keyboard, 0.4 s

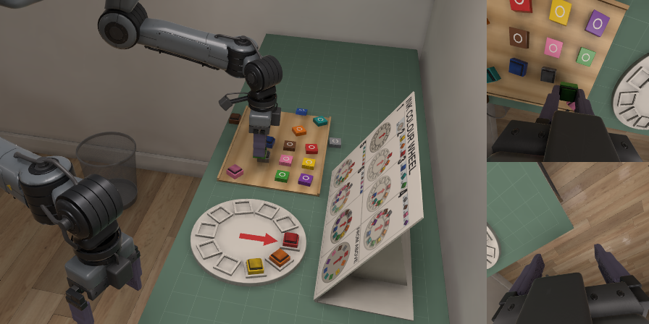R -198 684 515, 0 100 0, -53 0 -85, 94. L 56 763 1053, 0 100 1, -13 1 -99, 31. Base. Camera 1641, 1 61 79, 100 -2 0

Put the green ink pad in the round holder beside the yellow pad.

L> a22 s96 e6 x11
